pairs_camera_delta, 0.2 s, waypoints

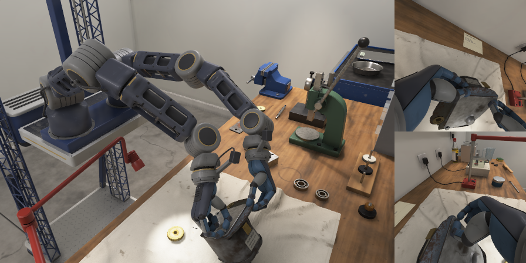R 60 223 685, 59 80 5, -65 51 -56, 1, tips 14 29 90, 15 48 92, 6 36 62, -8 34 55. L 131 175 746, -58 65 -49, -70 -71 -10, 0, tips 14 -34 104, 18 -46 105, 5 -46 105, -9 -46 102. Camera 704, -1 -84 -54

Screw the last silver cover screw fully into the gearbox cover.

R: position x=+2 y=-1 z=+1 rotation rx=+30.4 ry=+40.7 rz=+2.4 grip=-1 thumb thumb_x=+2 thumb_y=+7 thumb_z=-3 index index_x=+2 index_y=-8 index_z=-4 middle middle_x=+0 middle_y=+0 middle_z=-4 ring ring_x=+0 ring_y=+0 ring_z=-4 | L: position x=-4 y=+6 z=+2 rotation rx=+1.0 ry=-0.1 rz=-0.2 thumb thumb_x=+5 thumb_y=-39 thumb_z=-26 index index_x=-2 index_y=+19 index_z=-10 middle middle_x=+0 middle_y=+11 middle_z=-6 ring ring_x=+0 ring_y=+5 ring_z=-2
